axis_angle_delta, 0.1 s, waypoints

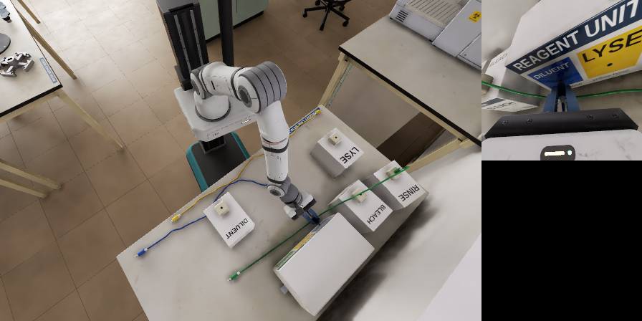R 688 147 67, 70 41 -58, 18 -90 -41, 14. Base. Camera 689 -173 927, -38 19 -91, 45 89 0

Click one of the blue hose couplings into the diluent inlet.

position: 1.2 0.3 0.0; rotation: 0.13 -0.46 -0.88 0.6; gripper: 0.0
base: 0.0 0.0 0.0
